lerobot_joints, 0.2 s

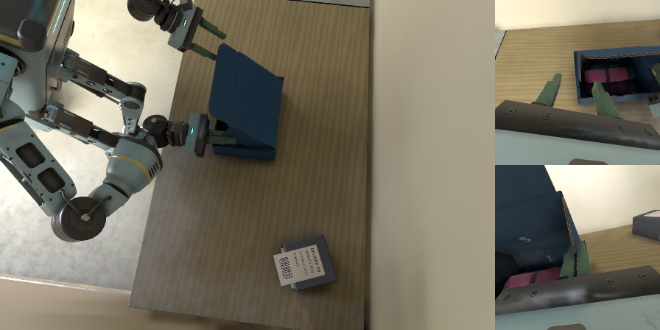R joints 83 46 -94 115 -43 -76 106, 578 -192 114, 100 1 3, 1 -100 1, 2. L joints 121 22 -101 128 31 -95 90, 508 39 194, 82 -5 -57, -20 -96 -21, 54. Torso joints 369. Base. Camera 667 -548 986, -4 31 -95, 99 13 0
{"right_j1.pos": 83.2, "right_j2.pos": 45.9, "right_j3.pos": -94.3, "right_j4.pos": 114.8, "right_j5.pos": -43.3, "right_j6.pos": -75.7, "right_j7.pos": 106.2, "right_grip.pos": 2, "left_j1.pos": 121.1, "left_j2.pos": 22.1, "left_j3.pos": -100.5, "left_j4.pos": 127.6, "left_j5.pos": 30.9, "left_j6.pos": -94.8, "left_j7.pos": 89.5, "left_grip.pos": 49, "t1.pos": 368.8, "forward.pos": 0.0, "left.pos": 0.0, "turn_left.pos": 0.0}

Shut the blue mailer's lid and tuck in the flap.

{"right_j1.pos": 83.2, "right_j2.pos": 45.7, "right_j3.pos": -94.3, "right_j4.pos": 114.6, "right_j5.pos": -43.9, "right_j6.pos": -76.0, "right_j7.pos": 106.2, "right_grip.pos": 0, "left_j1.pos": 126.7, "left_j2.pos": 24.0, "left_j3.pos": -99.6, "left_j4.pos": 129.5, "left_j5.pos": 39.2, "left_j6.pos": -92.1, "left_j7.pos": 80.2, "left_grip.pos": 49, "t1.pos": 367.7, "forward.pos": 0.1, "left.pos": 0.0, "turn_left.pos": 0.0}
